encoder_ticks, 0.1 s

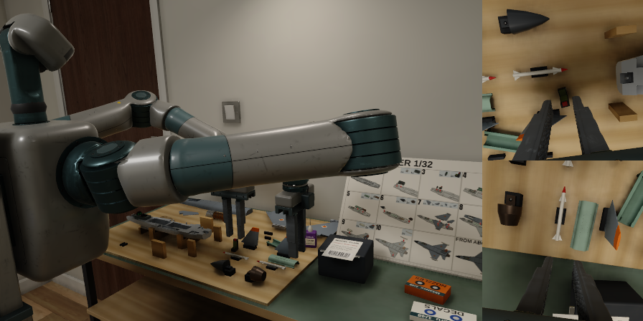R joints 108 67 -117 122 -90 77 -36, 491 -377 873, 1 1 -100, 100 0 1, 30. L joints 104 -6 -112 88 -75 67 90, 527 -151 864, 0 0 -100, -3 100 0, 30. Torso joints 645. Base. Camera -350 -816 1315, 80 57 -20, 57 -82 -6
3274,2806,720,3431,1028,2924,1634,30,3226,1977,770,3053,1193,2816,3076,30,645,0,0,2048

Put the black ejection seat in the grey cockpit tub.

3274,2806,720,3431,1028,2924,1633,30,3222,1978,763,3052,1192,2810,3103,27,645,0,0,2048
